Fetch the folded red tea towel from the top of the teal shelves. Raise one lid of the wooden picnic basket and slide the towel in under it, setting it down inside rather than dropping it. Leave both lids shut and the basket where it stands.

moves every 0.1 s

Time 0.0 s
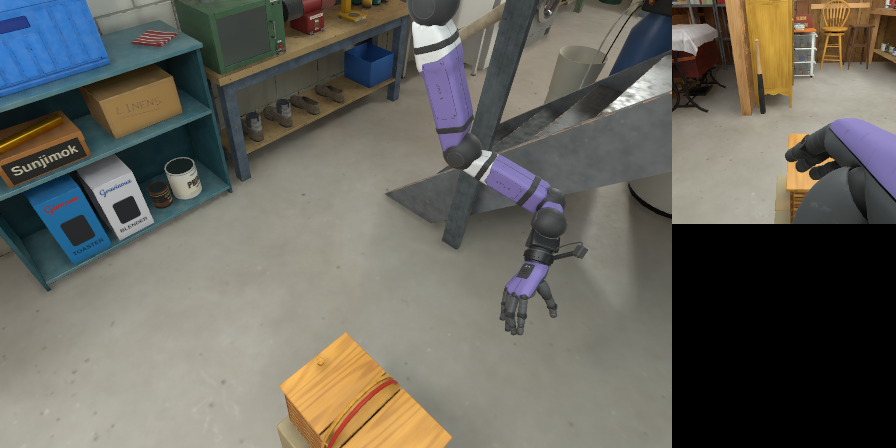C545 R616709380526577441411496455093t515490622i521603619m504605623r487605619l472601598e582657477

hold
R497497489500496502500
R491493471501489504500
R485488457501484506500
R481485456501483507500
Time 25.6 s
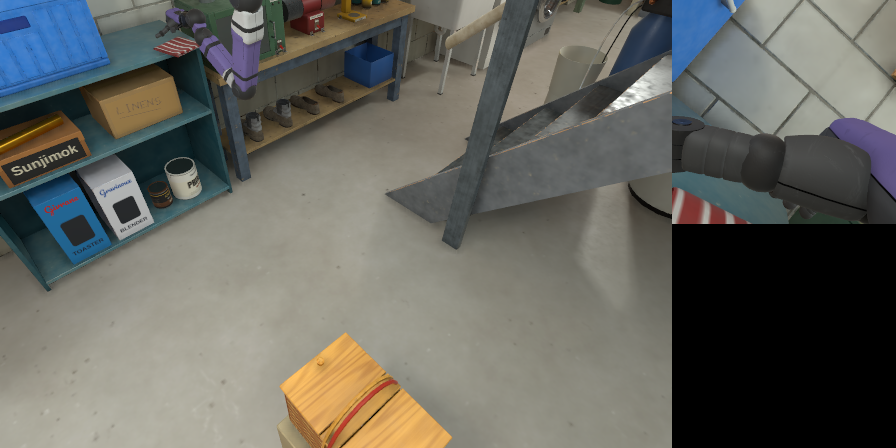C545 R319670724457578545445438556039t613508568i521562623m504562623r488562620l472575607e406699645

R519502459508500508500t458487542i500520500l500508499
R526506454510501510500t428491549
R524506469512502511500t416502534
R517508485512503511500
R511513492512502510500
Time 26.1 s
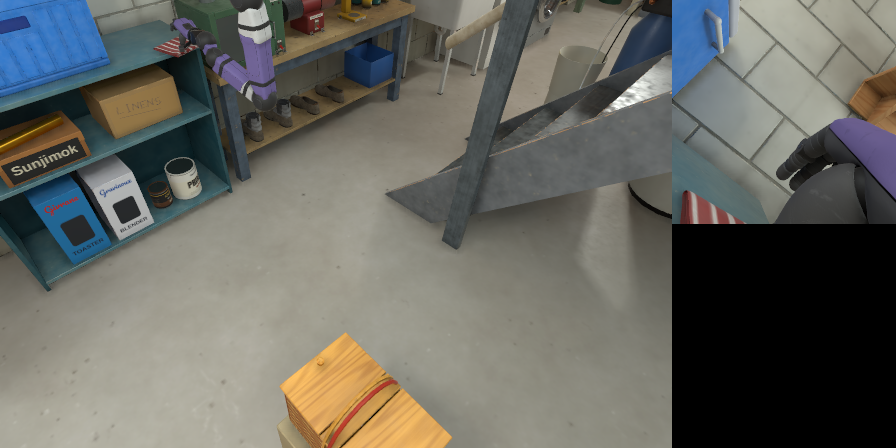C545 R329671709447562557457422545066t523500622i521581623m504581622r487581619l471582606e428701628

R506515497512502510500l501501500
R505517495511501510500t498505499l501502500
R507518491511499510500t500512500
R508518489511498510500i500494500m500497500l500499500
R509518488511497510500t500501500i500500501m500500501
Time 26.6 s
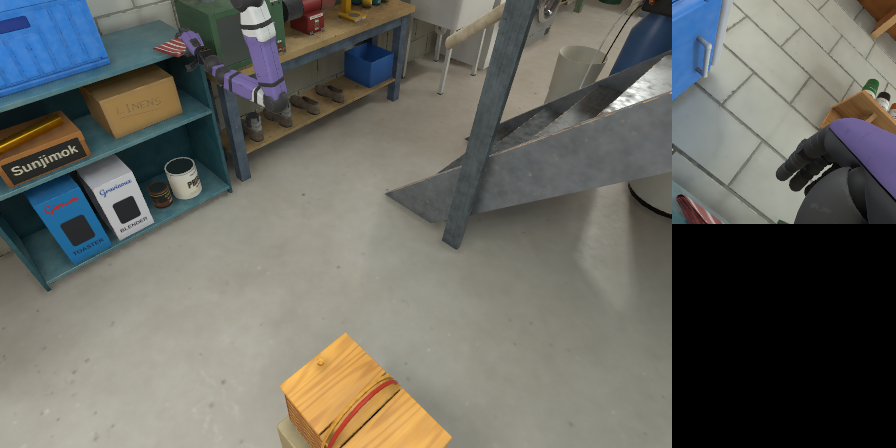C545 R332679705437538568474407527052t515512622i521579623m504580622r487582619l472583606e441700621

R506518489510497511500t500503499i500500501
R502519495511498511500t500502500i500503500m500502500l500499500
R498520500511499512500l500501500
R496521504512500512500l500501500
R495519504511500511500
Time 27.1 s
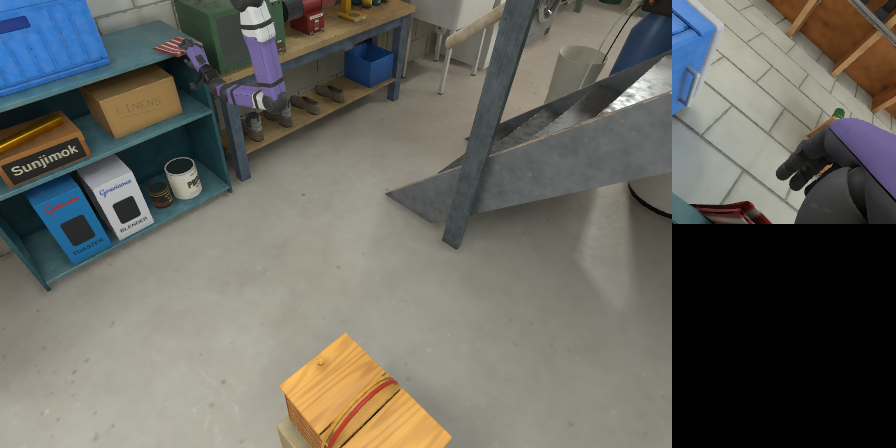C545 R332688704430511571492401508053t515514622i521581623m504581623r488582619l472583606e440700621

R496513503507500507500
hold
hold
hold
hold
R502500506500497500500t500505500i500495500m500495500r500495500l500499500
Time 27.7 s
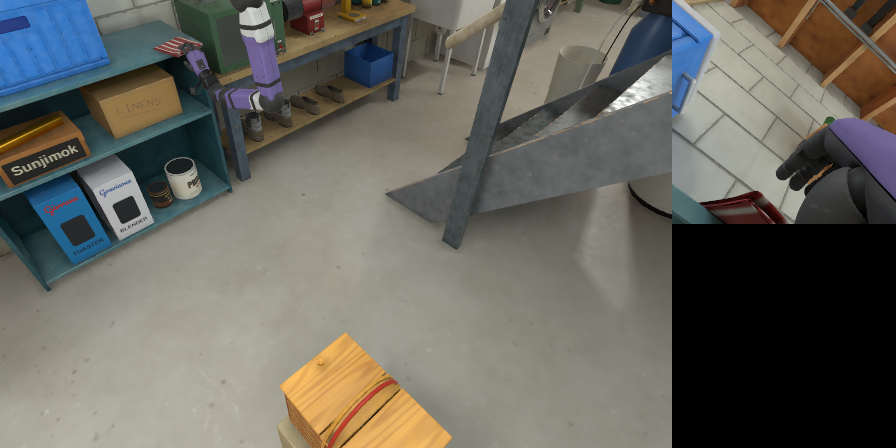C545 R331690704430505571497400504053t515514622i521581623m504581623r488582619l472583606e436700623

R504499512500493500500
R507499516500491500500i500495500r500495500
R507499515500491500500i500495500m500495500r500495500l500501500
R507499514500491500500i500495500r500495500l500497501
R506498516500490500500t500501500i500495500m500496500r500495500l500501500
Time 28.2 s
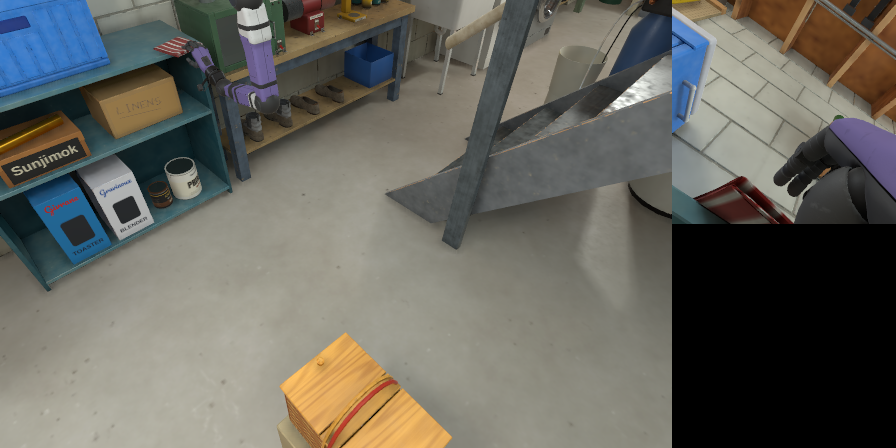C545 R334690710421505561496400503040t515519622i521573623m504574623r488574620l472583606e431701621

R504498518500490500500t500504500i500495500m500496500r500495500l500498500
R500499520500490500500t500505500i500495500m500496500r500495500l501497501
R490499518t500505500i500495500m500496500r500495500l501498500
R483499515500497500500t500505500i500495500m500496500r500495500l500497501
R485500507t500505500i500495500m500496501r500495500l500496501
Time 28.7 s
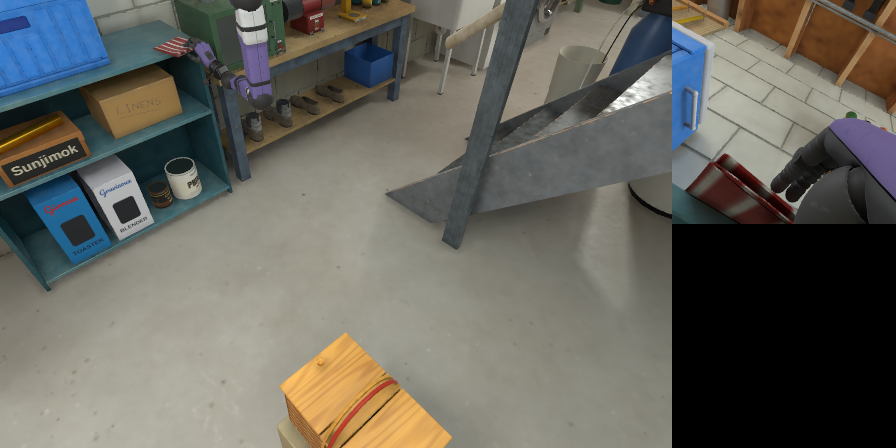C545 R331689718414505551496400502028t515524622i521566623m504568623r488566620l473580607e424702631

R494500503t500505499i500494499m500496500r500495500
Rt500505500i500494499m500495500r500495500l500495501
R500500500t500505500m500494500r500495500l500495500
Rt500504500m500495500r500495500l500495500
Rt499500500i500503501m500495500r500495500l500496500
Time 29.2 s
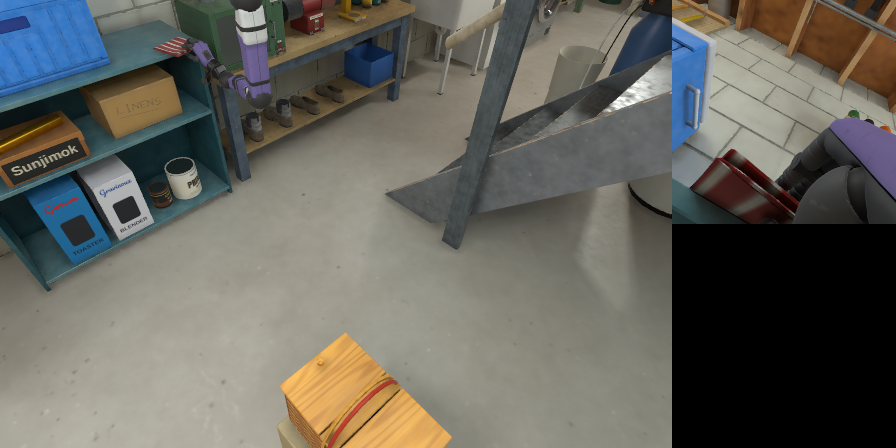C545 R330689719414505551495400503015t515530622i521560622m504560623r487559620l472572608e423702632

Rm500494500r500499500l500494500
Rm500496500r500500499l500494500
Rt502515495i499491498m500497498r500496499l500487500
Rt503529488i499483495m500494496r501495498
Rt505536482i499479493m500491495
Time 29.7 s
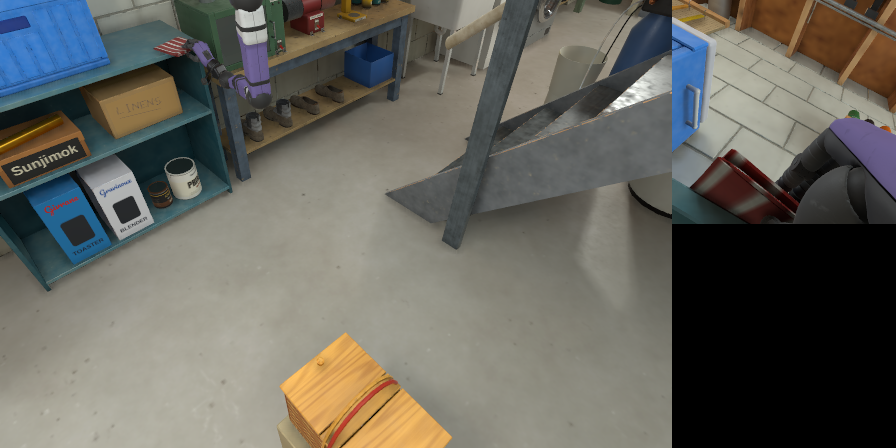C545 R330689719414505551495400502010t515533622i521558622m504558623r487558620l472559608e423702632

Rt504533483i499483494m501490495r501494498
Rt504532484i499481493m501488495l500497499
Rt504531484r500495498
Rr500495498
Rt503534482i493487494m500492496l501504501
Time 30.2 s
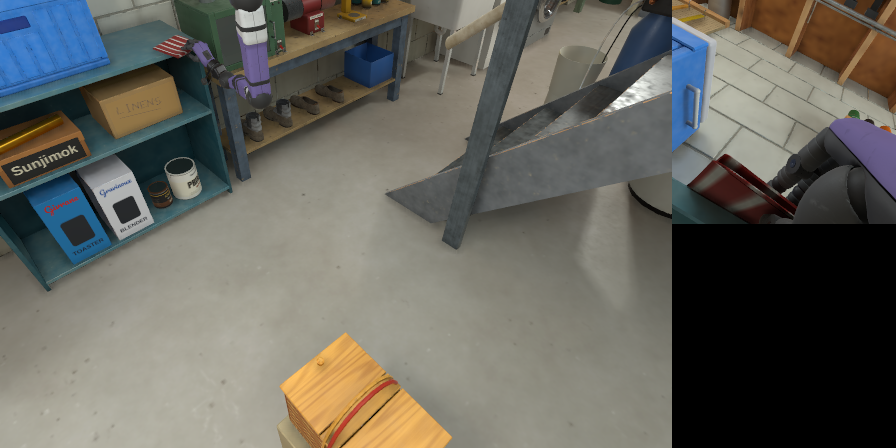C545 R330689719414505551495400503006t516533622i527552620m505554622r488555619l472555607e423702632

hold
hold
R503491498t503532483i497482493m500490495l500499500
R506484496
R513482490499500499500
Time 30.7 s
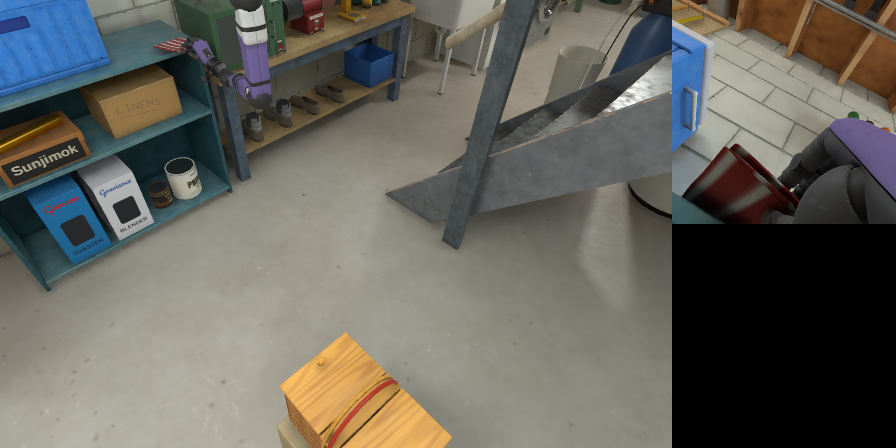C545 R331686719414505551495400502006t516536621i523557622m503556623r487555619l473557608e424702630

R520487485499500498500
R531491476498500497500
R538493471497500496500
R542495466496500494500t503531484i496481492r501495498l500499500
R539497467496501492500
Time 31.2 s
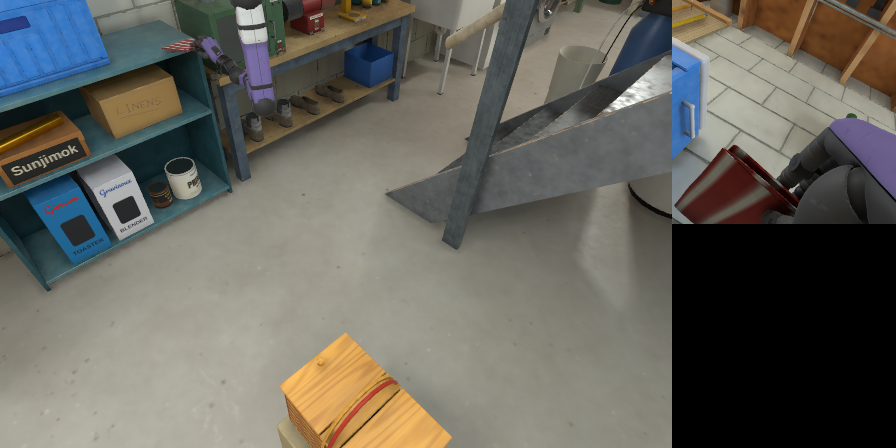C545 R346682707415514551488401507005t516536621i524556622m503556622r487555619l473557607e430700612

R522505475494501489500
R502515484492501486500
R487522492491502484500
R483526494490502483500
R484528494490502483500t503534482i496483493r500498499l500499500
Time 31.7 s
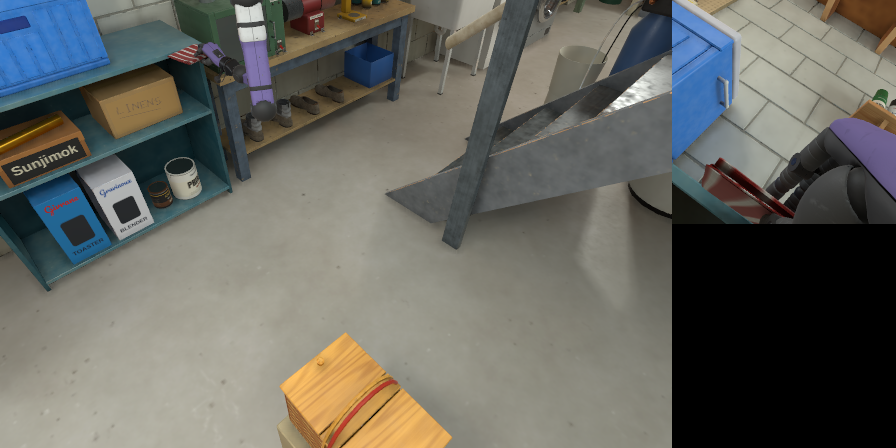C545 R348690698423540550466408520006t516533623i524553621m503554621r488554618l473556607e433696599

R486529494489502483500
R488531491487502482500i497487494m502492497r501500500
R490533489485501482500
R495525487487501483500t501527486i500480492m501490495r501498499l500499500
R499525483487501484500t499524487i500476490m500488494
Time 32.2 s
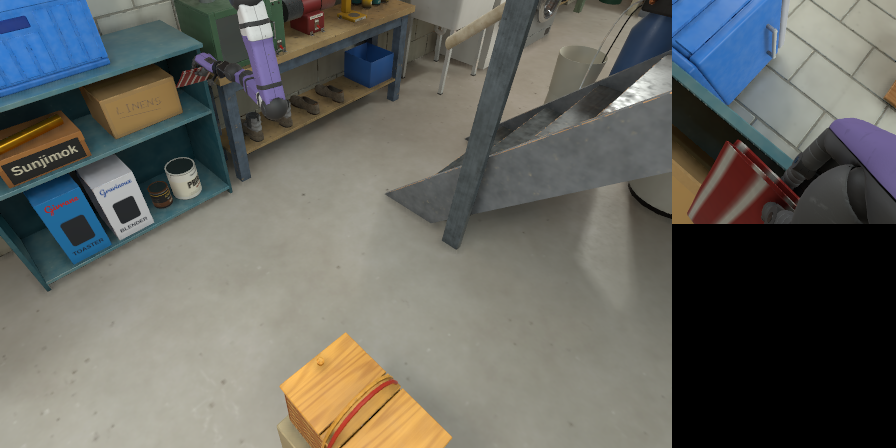C545 R344703694438565544445424535002t519541620i519560622m505557623r488554618l473555607e443695601

R502524479487501484500t498523488i501476491r499500500
R504522480488501485500
R504514486492501490500
Rt497525487r500498499l500499500
hold
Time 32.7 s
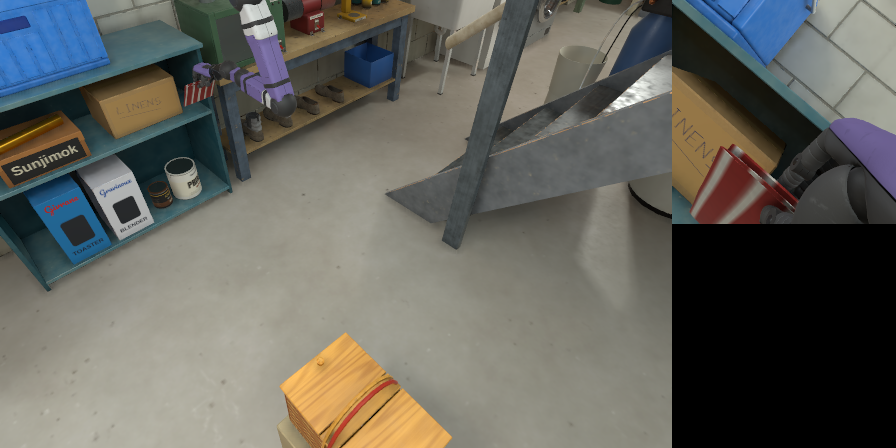C545 R346714686455584531431446548004t519538621i521558622m503556623r487555618l473554607e450694604

hold
R500500500t496527486l500499500
Rr500508501
Ri499482494r501506500
Rr501510502
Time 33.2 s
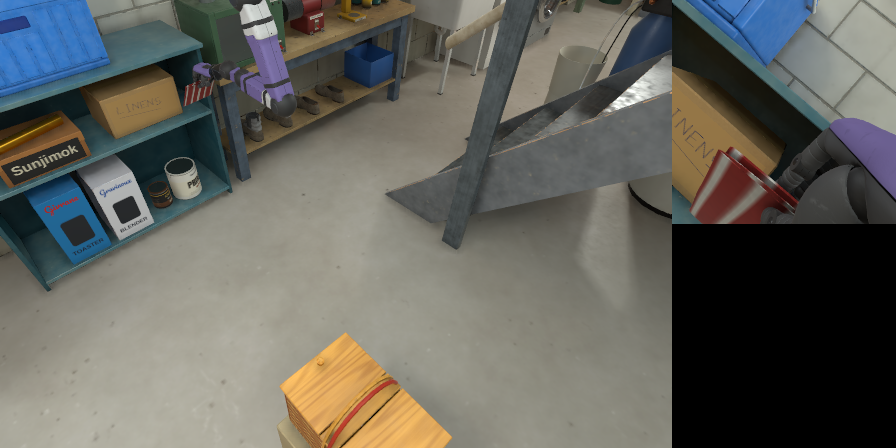C545 R346714686455584531431446548005t517537621i522558622m503557623r488559618l473553607e450694604

Rr501514503
Rt498528485m502487493r500514503
Rr499515502
Ri498488496r498515501
Ri498489496r498515500
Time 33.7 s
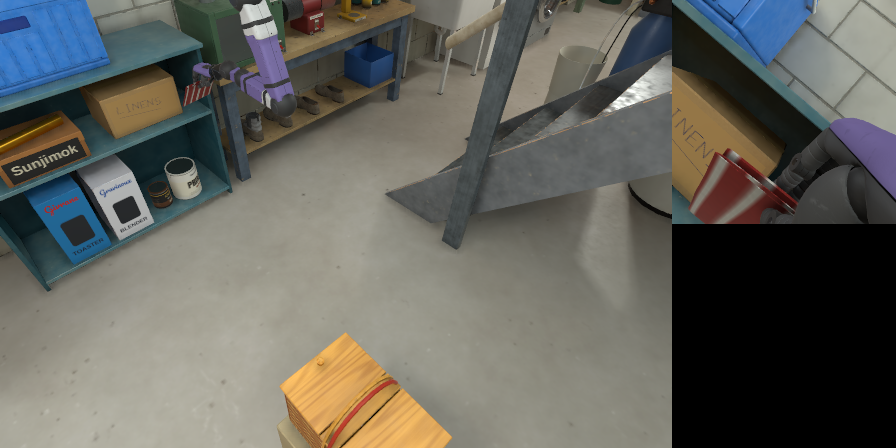C545 R346714686455584531431446548005t517537621i522558622m505557623r487580622l473554607e450694604

Rr498515499
Ri499487496r499515498
Rt498526486i499485495r499515497
Rm500485492r499515496
hold
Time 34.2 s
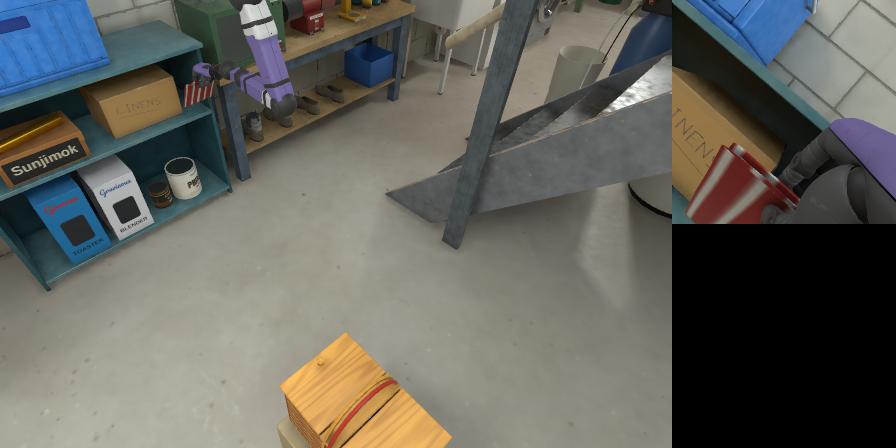C545 R346714686455584531431446548005t518539620i522560622m504558623r485604619l473554607e450694604

hold
Ri499487496r501510496
Rr500514493
Rr499513493
Rr498512492
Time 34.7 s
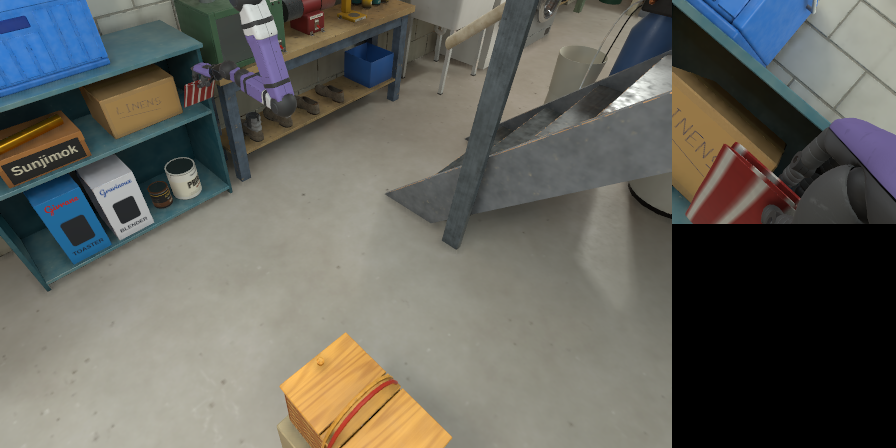C545 R346714686455584531431446548005t518539620i522560622m502557623r485621611l473553607e450694604

Rr499511492
Rr499510492
Rr499509492
Rr499507493
hold
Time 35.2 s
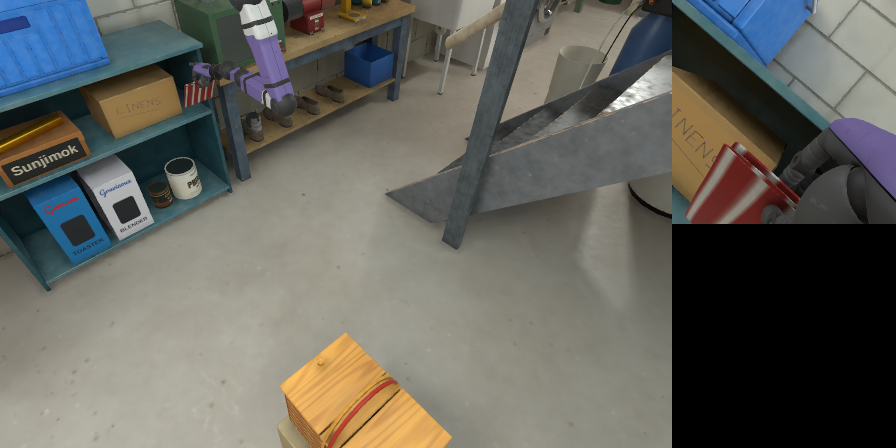C545 R346714686455584531431446548005t518539620i522560622m502557623r483636599l473553607e450694604

hold
hold
B497498503
B494495506
B491491509
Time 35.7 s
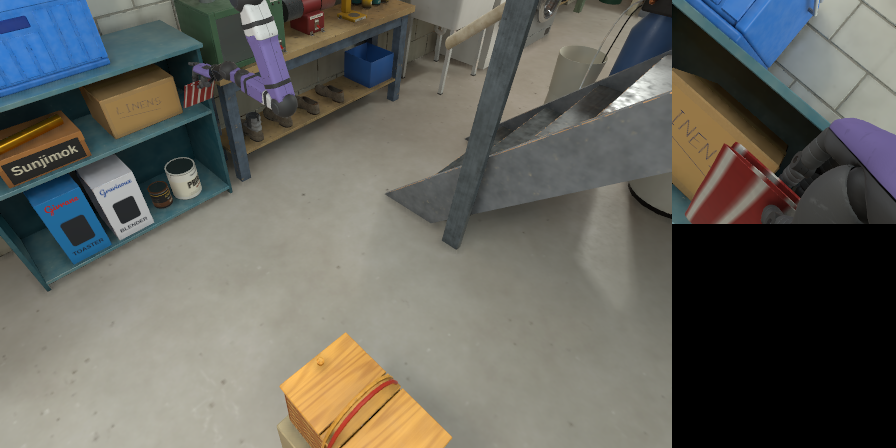C545 R346714683455584531431446548005t518539620i522560622m502557623r483638597l473553607e451694603

B488487512
B484485515
B480482519
B477479522
B473476525
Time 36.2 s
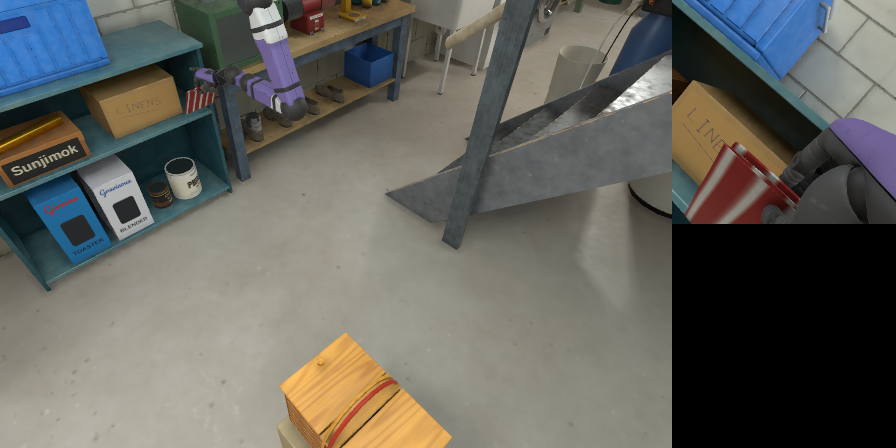C545 R352714670453584528428446543005t518539620i522560622m502557623r483638597l473553607e461694596

B470474527
B466472529
B462470532
B458468535
B454466538
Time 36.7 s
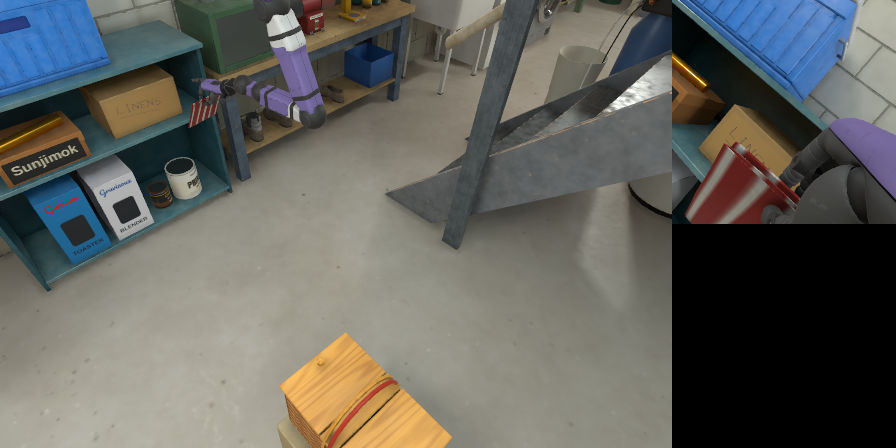C545 R363714643451584523424446535005t518539620i522560622m502557623r483638597l473553607e479694583

B450465539
B446465541
B443465543
B439465545
B436465546
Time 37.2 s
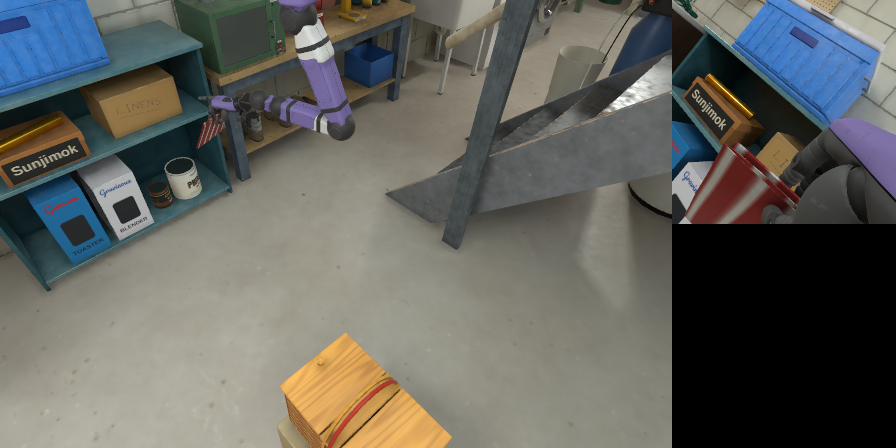C545 R381714606448584515419446523005t518539620i522560622m502557623r483638597l473553607e504694564

B432466547
B429467548
B427469549
B425471549
B423474550
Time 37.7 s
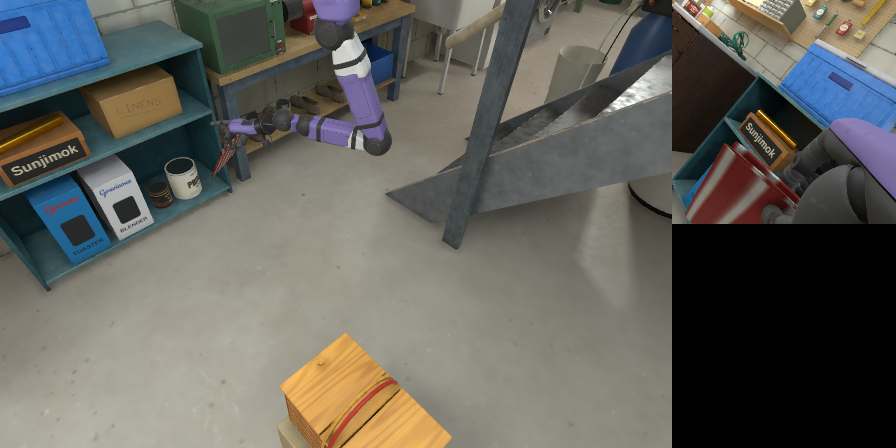C545 R405714562446584506417446510005t518539620i522560622m502557623r483638597l473553607e533694542

B421477550
B421479550
B421482550
B421485550
B422488549
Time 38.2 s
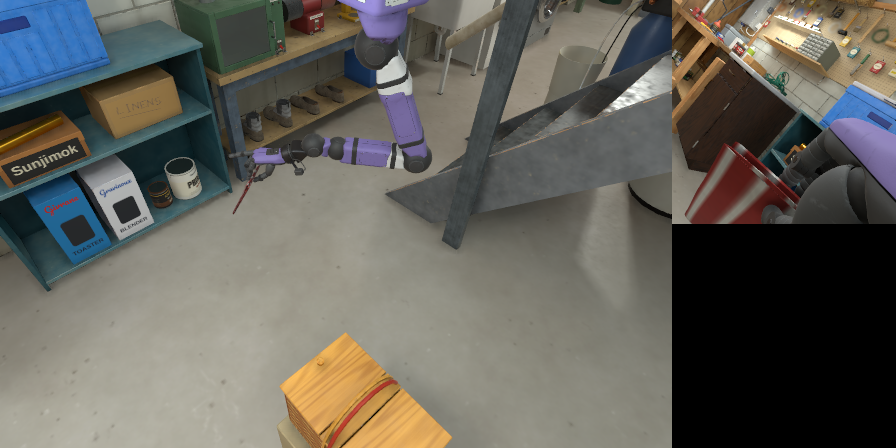C545 R433714516446584496416446495005t518539620i522560622m502557623r483638597l473553607e563694519

B423490548
B425493546
B427496545
B430499544
B434501543
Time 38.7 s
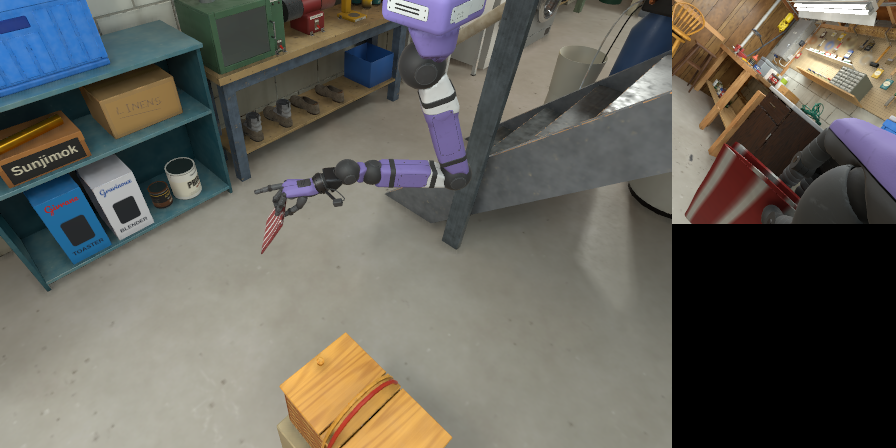C545 R460714474447584488418446482005t518539620i522560622m502557623r483638597l473553607e589694498

B437503541
B441504538
B445505536
B449506534
B453507532
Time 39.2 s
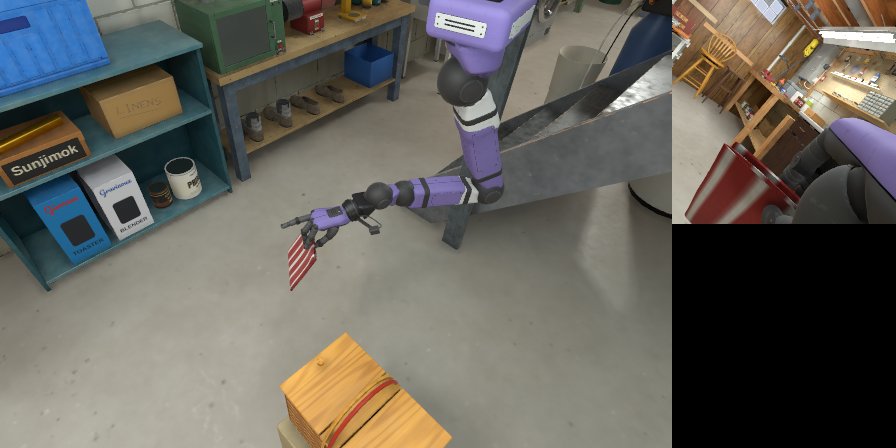C545 R483714442449584481421446471005t518539620i522560622m502557623r483638597l473553607e609694482

B458508529
B463508526
B467507523
B471506520
B475506517
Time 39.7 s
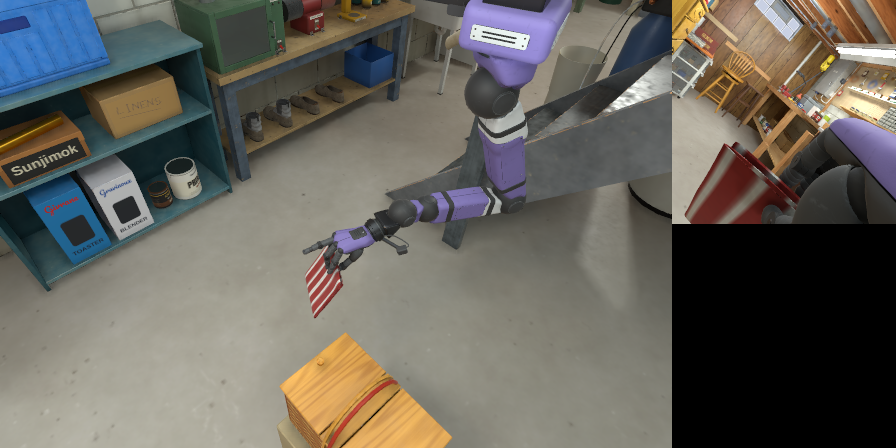C545 R499714422451584477424446465005t518539620i522560622m502557623r483638597l473553607e621694472

B480506514
B485505511
B490503508
B494501505
hold
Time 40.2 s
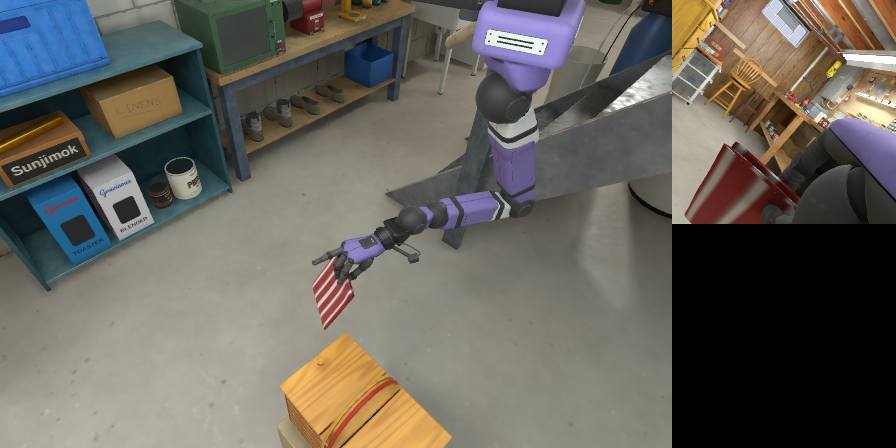C545 R504714415451584476425446463005t518539620i522560622m502557623r483638597l473553607e626694468

hold
hold
R502519508504498497500
R505539516509496494500
R509550520510495492500
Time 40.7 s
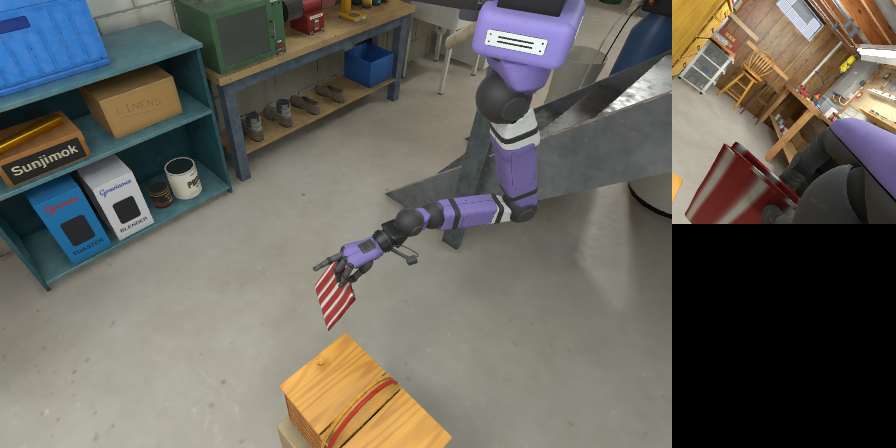C545 R505721418455587479424451458005t518539620i522560622m502557623r483638597l473553607e627694464

R513549519509495492500
R517548518507494491500
R521548517506494490500
R523546515504493490500
R526546512502492491500
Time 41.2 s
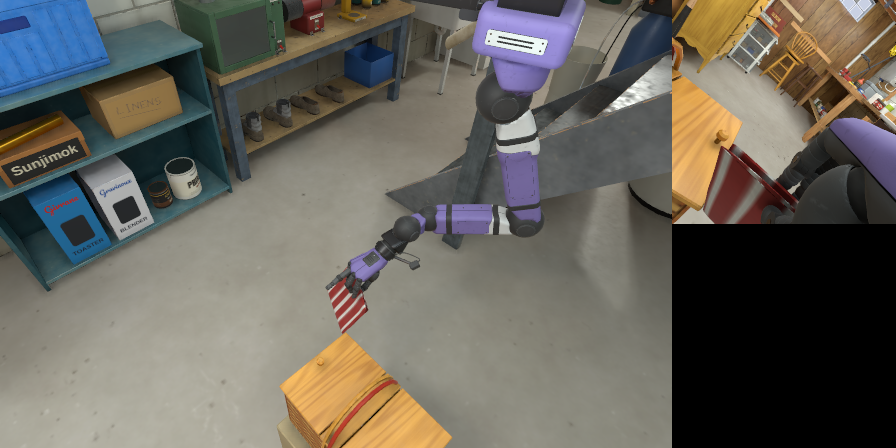C545 R515748428472595486423469444005t518539620i521560622m502556622r483638597l473553607e626694449

R524548507500492492500r500504496
R519551503499492494500
R510553501499492496500
R502554500499493498500
R497553500500494499500r500501499
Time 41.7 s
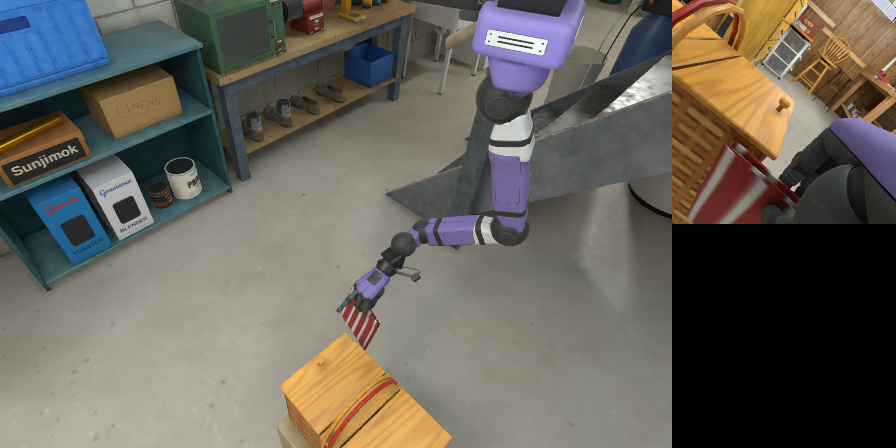C545 R522774429481596482429473435005t518539620i521560622m502557623r483641593l473553607e616697445

R496551500500494500500
R496545499501495500500
R495538498501495500500
R494530494500494499500
R491523492500494500500
